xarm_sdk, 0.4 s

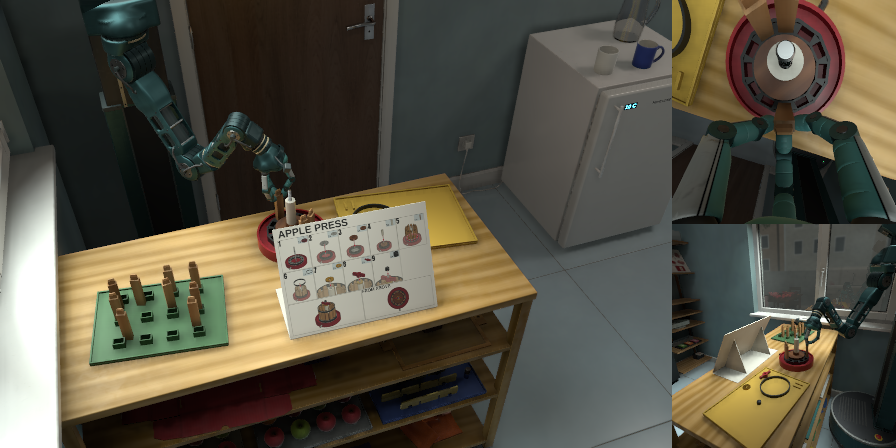R 412 310 137, 16 6 -99, -20 -97 -9, 11, tips 0 -19 151, 17 10 151, -2 1 144. Base. Camera 1909 -59 1344, -71 26 -65, 35 94 -1
arm.set_servo_cartesian([412.2, 309.7, 137.2, -174.7, -8.2, -12.5])
arm.set_gripper_position(61)
arm.move_thumb(0.0, -18.9, 151.3)
arm.move_index(16.8, 9.7, 151.1)
arm.move_middle(-2.0, 1.2, 144.2)
base.move(0.0, 0.0, 0.0)

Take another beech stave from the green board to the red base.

arm.set_servo_cartesian([411.7, 309.3, 117.4, -175.2, -8.3, -12.4])
arm.set_gripper_position(0)
arm.move_thumb(0.0, 2.6, 139.3)
arm.move_index(-9.6, -7.7, 132.7)
arm.move_middle(8.0, -4.6, 137.0)
